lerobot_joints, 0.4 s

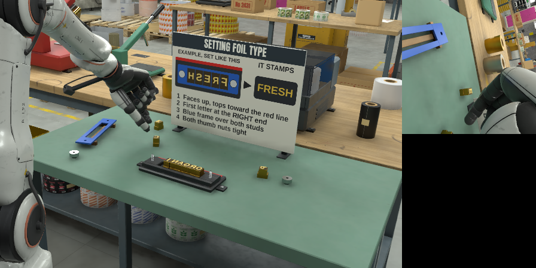R joints -14 10 108 -59 32 13, 696 52 76, 19 -51 -84, 94 35 0, 22, tips 21 36 176, 22 97 178, 9 62 105, -14 57 94, -31 56 85. Torso joints 413. Base. Camera -450 -521 553, 88 31 -37, 35 -94 4
{"j1.pos": -14.1, "j2.pos": 10.1, "j3.pos": 107.5, "j4.pos": -58.9, "j5.pos": 32.3, "j6.pos": 12.7, "grip.pos": 16, "thumb_x.pos": 21.5, "thumb_y.pos": 36.2, "thumb_z.pos": 176.3, "index_x.pos": 21.5, "index_y.pos": 97.2, "index_z.pos": 178.0, "middle_x.pos": 9.2, "middle_y.pos": 61.7, "middle_z.pos": 104.9, "ring_x.pos": -14.0, "ring_y.pos": 57.4, "ring_z.pos": 93.5, "little_x.pos": -30.6, "little_y.pos": 55.7, "little_z.pos": 84.7, "t1.pos": 413.2, "forward.pos": 0.0, "left.pos": 0.0, "turn_left.pos": 0.0}

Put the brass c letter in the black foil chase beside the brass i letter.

{"j1.pos": -13.5, "j2.pos": 11.5, "j3.pos": 107.7, "j4.pos": -60.6, "j5.pos": 30.9, "j6.pos": 15.3, "grip.pos": 16, "thumb_x.pos": 21.6, "thumb_y.pos": 36.4, "thumb_z.pos": 176.3, "index_x.pos": 21.1, "index_y.pos": 97.0, "index_z.pos": 178.4, "middle_x.pos": 8.9, "middle_y.pos": 62.0, "middle_z.pos": 105.8, "ring_x.pos": -14.0, "ring_y.pos": 57.5, "ring_z.pos": 92.9, "little_x.pos": -29.9, "little_y.pos": 55.7, "little_z.pos": 84.0, "t1.pos": 413.2, "forward.pos": 0.2, "left.pos": 0.2, "turn_left.pos": 0.0}
